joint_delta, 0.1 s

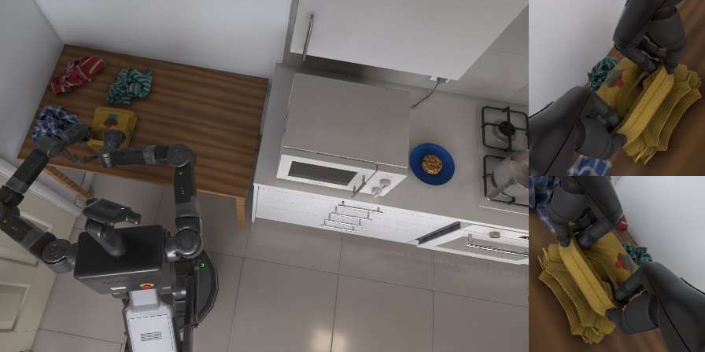R joints 104 2 -100 87 44 -75 83, 583 103 850, 23 -6 -97, 96 19 22, 0, tips 16 37 124, 22 51 126, 6 50 126, -12 47 122, -28 49 110. L joints 80 55 -68 96 77 -47 -5, 617 220 851, 24 -7 -97, -72 66 -22, 1, tips 13 -35 124, 21 -52 126, 1 -52 126, -13 -46 122, -27 -49 110. Torso joints 178. Base. Camera -193 -400 2441, 33 -8 -94, -11 -99 5

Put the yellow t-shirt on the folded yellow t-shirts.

R500501503498508501496501t503536481i497476488m499488493r500500500l500500500 L504498498497503488500499t507462480i497525488m503512493r500499500l500500500 B500500500
